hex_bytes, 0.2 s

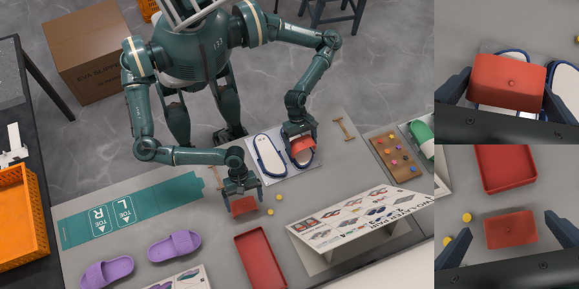R 48 1281 376, 16 85 -50, -95 0 -31, 110. L 277 1293 606, 20 85 -49, -93 0 -38, 98. Base. Camera 1364, -4 90 43, 100 4 0

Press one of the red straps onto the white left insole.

800800800800800800000800800800800800800333800800800
